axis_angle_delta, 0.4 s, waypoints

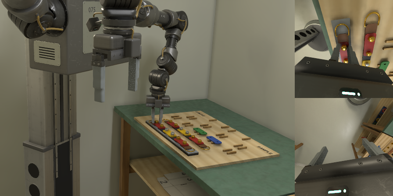R 485 -407 425, 0 0 -100, 0 100 0, 110. L 113 450 46, 0 0 -100, 82 57 0, 24. Base. Camera 941 -1050 627, -49 83 -27, 85 52 5

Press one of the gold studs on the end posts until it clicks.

right position: 0.0 0.0 0.0
left position: 0.0 0.0 0.9; rotation: -0.88 -0.34 0.33 0.1; gripper: 3.0
